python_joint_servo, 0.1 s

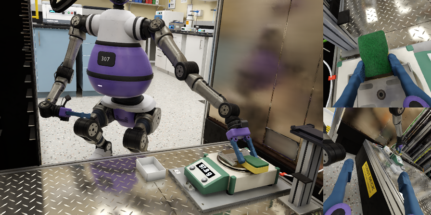R joints 19 6 -31 54 -76 84 -131, 385 17 126, -30 95 -7, 89 30 35, 100. L joints 37 42 41 19 16 -28 -22, 475 844 133, 50 51 -70, 72 -70 0, 49. Torso joints 21. Camera 1473 845 598, -90 -33 -29, -37 93 7
right.servo_j([0.339, 0.113, -0.544, 0.948, -1.319, 1.468, -2.293])
right.gripper.move(0.100)
left.servo_j([0.641, 0.729, 0.720, 0.324, 0.286, -0.482, -0.376])
left.gripper.move(0.049)
torso.move(0.021)

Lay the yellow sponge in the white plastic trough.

left.servo_j([0.574, 0.697, 0.722, 0.507, 0.248, -0.625, -0.285])
left.gripper.move(0.047)
